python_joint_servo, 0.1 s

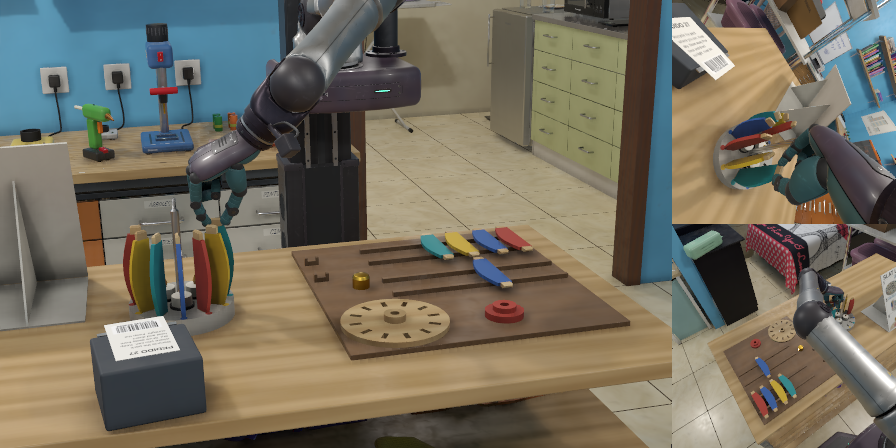R joints -3 77 -51 50 7 67 66, 624 -293 151, -31 -4 -95, 0 -100 4, 5, tips 15 32 124, 16 59 125, 7 45 65, -11 42 58, -22 41 52. Torso joints 829. Base. Camera 1966 -395 561, -93 20 -30, 21 98 -3
arm.servo_j([-0.057, 1.346, -0.887, 0.864, 0.128, 1.166, 1.155])
arm.gripper.move(0.005)
arm.move_thumb(0.015, 0.032, 0.124)
arm.move_index(0.016, 0.059, 0.125)
arm.move_middle(0.007, 0.045, 0.065)
arm.move_ring(-0.011, 0.042, 0.058)
arm.move_little(-0.022, 0.041, 0.052)
torso.move(0.829)
base.move(0.000, 0.000, 0.000)

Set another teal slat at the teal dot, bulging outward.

arm.servo_j([-0.056, 1.355, -0.885, 0.862, 0.129, 1.160, 1.161])
arm.gripper.move(0.000)
arm.move_thumb(0.016, 0.038, 0.122)
arm.move_index(0.017, 0.052, 0.123)
arm.move_ring(-0.011, 0.043, 0.058)
arm.move_little(-0.021, 0.041, 0.053)
